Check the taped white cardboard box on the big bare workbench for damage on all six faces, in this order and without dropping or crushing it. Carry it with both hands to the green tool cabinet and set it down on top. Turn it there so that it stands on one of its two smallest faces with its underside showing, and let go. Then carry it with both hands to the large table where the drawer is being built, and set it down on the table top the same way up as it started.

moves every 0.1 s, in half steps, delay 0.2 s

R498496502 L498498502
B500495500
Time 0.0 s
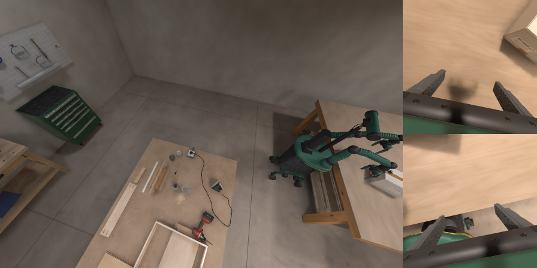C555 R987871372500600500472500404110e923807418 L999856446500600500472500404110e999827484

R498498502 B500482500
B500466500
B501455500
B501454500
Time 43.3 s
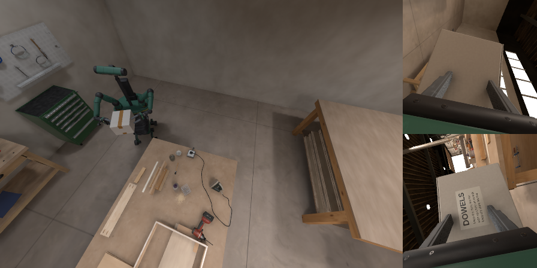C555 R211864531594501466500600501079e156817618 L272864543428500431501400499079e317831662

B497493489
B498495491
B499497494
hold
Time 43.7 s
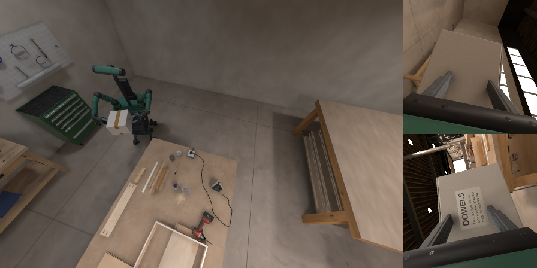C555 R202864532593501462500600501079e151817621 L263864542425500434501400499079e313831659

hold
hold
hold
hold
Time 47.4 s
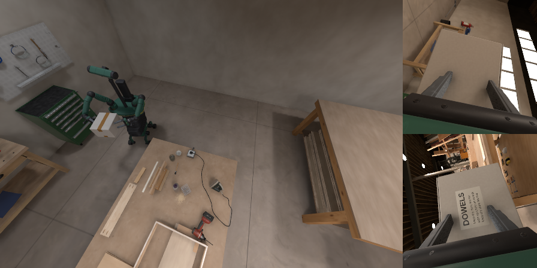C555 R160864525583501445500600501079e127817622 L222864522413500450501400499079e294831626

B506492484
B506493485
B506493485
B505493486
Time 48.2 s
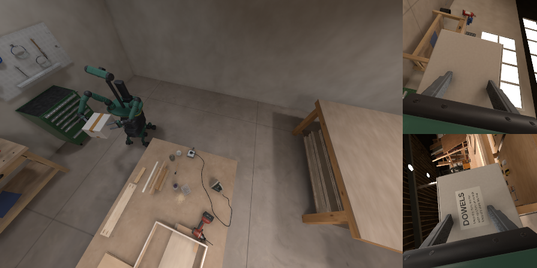C555 R140864524578501437500600501079e117817624 L201864516409500458500400499079e283831614

hold
B501499499
B501499497
B502498494
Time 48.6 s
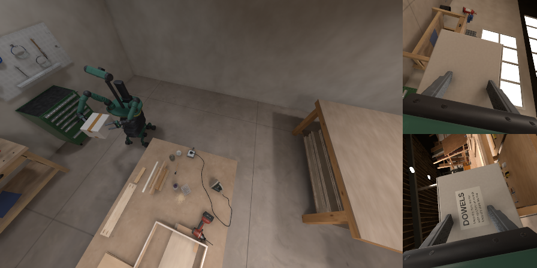C555 R138864524577501436500600501079e115817624 L199864515409500459500400499079e282831612

B503496492
B504494490
B505494487
B506493485
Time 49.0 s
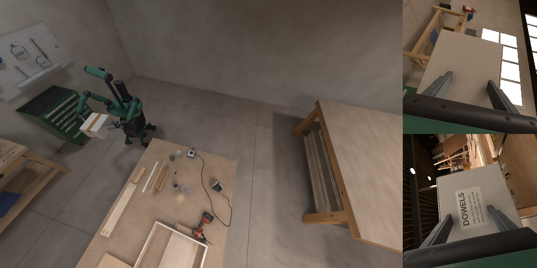C555 R134864524576501435500600501079e113817625 L195864514408500461501400499079e279831609

B506493485
B506492484
B506492484
B506492484
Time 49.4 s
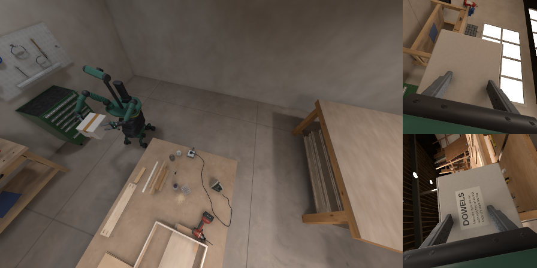C555 R124864524573501431500600501079e107817626 L184864512406500465500400499079e272831602

B506493485
B505494486
B504494488
B504495490
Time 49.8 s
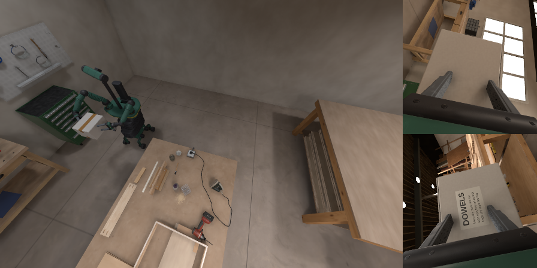C555 R113864526569501428500600501079e102817628 L173864510405500470500400499079e266831596

B503496492
B502497494
hold
B501500499
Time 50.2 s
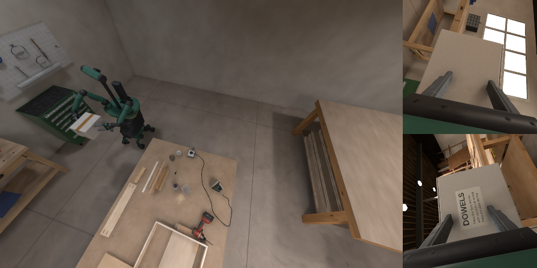C555 R107864527567501426500600501079e099817629 L166864509404500473500400499079e262831593

B501499497
B502498494
B503496492
B504495490
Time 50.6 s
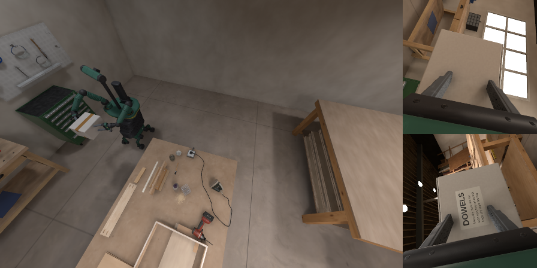C555 R106864527567501425500600501079e098817630 L165864509404500473500400499079e261831592

B505494488
B505493486
B506492485
B506492485
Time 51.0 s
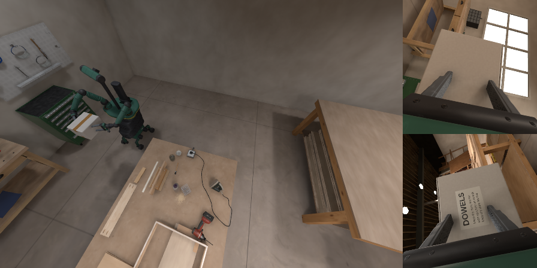C555 R098864528564501423500600501079e094817631 L157864508403500477500400499079e255831588

B506493484
B506493484
B506493484
B506493486
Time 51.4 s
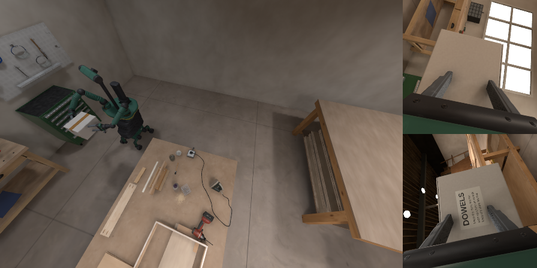C555 R088864531560501420500600501079e089817634 L145864508402500482500400499079e248831582

B505494487
B504494489
B503496491
B502497494
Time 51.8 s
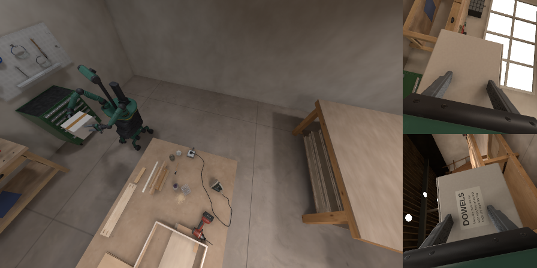C555 R079864533557501418500600501079e085817636 L135864508401500486500400499079e241831578

B501498497
B501499498
B501499498
B502498496
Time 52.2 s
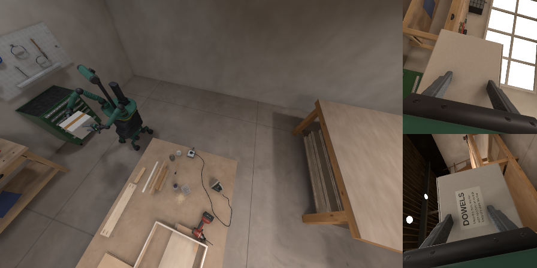C555 R075864535555501417500600501079e083817637 L131864509401500487500400499079e239831577

B503497493
B503496490
B504494488
B505493487
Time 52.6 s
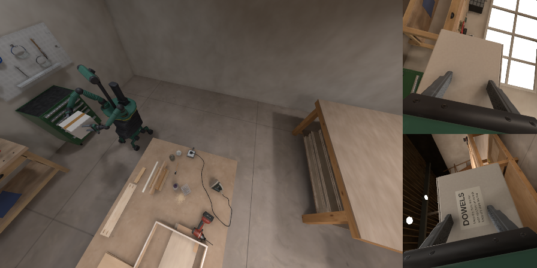C555 R073864535554501416500600501079e081817638 L128864508401500489500400499079e236831575

B506493486
B506493484
B506492484
B506492484
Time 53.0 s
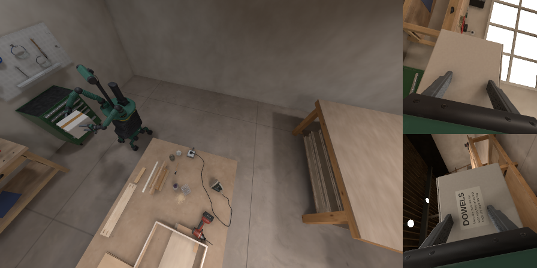C555 R064864539550501414500600501079e077817641 L118864509400500493500400499079e228831571

B506493484
B506493485
B505493487
B504494489
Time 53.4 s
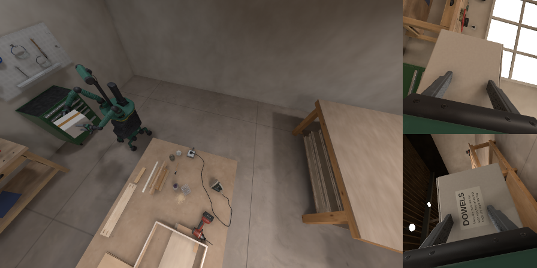C555 R054864543546501411500600501079e072817644 L106864511400500498500400499079e220831567

B504496491
B503497493
B502498495
hold
